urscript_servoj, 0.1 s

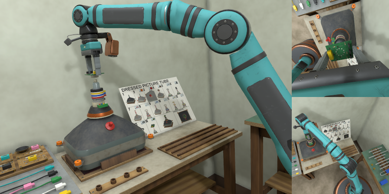R joints -35 22 59 0 99 117, 720 459 372, 0 0 -100, 99 14 0, 73. Camera -206 680 433, 88 -43 -20, -45 -89 -10
servoj([-0.6083, 0.3853, 1.0244, -0.0004, 1.7289, 2.0344])
rq_move(86)

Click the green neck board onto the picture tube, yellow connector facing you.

servoj([-0.6087, 0.3834, 1.0359, -0.0049, 1.7204, 2.0341])
rq_move(106)
